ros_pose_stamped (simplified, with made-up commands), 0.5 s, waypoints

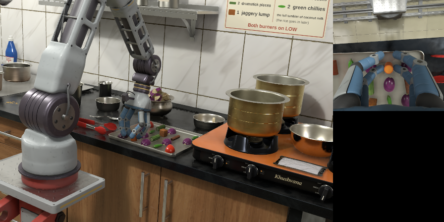R 650 -38 33, -29 1 -96, 4 100 0, 18, tips 18 -17 147, 18 17 147, -18 19 146, -18 -19 146. Camera -476 -845 509, 83 49 -27, 53 -85 6
pose: {position: {x: 0.6500, y: -0.0378, z: 0.0328}, orientation: {x: -0.021, y: -0.989, z: -0.002, w: 0.145}}
gripper: {position: 0.0178}
thumb: {thumb_x: 0.0184, thumb_y: -0.0166, thumb_z: 0.1466}
index: {index_x: 0.0184, index_y: 0.0171, index_z: 0.1466}
middle: {middle_x: -0.0184, middle_y: 0.0186, middle_z: 0.1464}
ring: {ring_x: -0.0184, ring_y: -0.0185, ring_z: 0.1464}

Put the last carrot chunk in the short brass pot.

pose: {position: {x: 0.6491, y: -0.0372, z: 0.0389}, orientation: {x: -0.021, y: -0.989, z: -0.002, w: 0.145}}
gripper: {position: 0.0000}
thumb: {thumb_x: 0.0184, thumb_y: -0.0084, thumb_z: 0.1437}
index: {index_x: 0.0184, index_y: 0.0057, index_z: 0.1426}
middle: {middle_x: -0.0184, middle_y: 0.0073, middle_z: 0.1425}
ring: {ring_x: -0.0184, ring_y: -0.0062, ring_z: 0.1425}
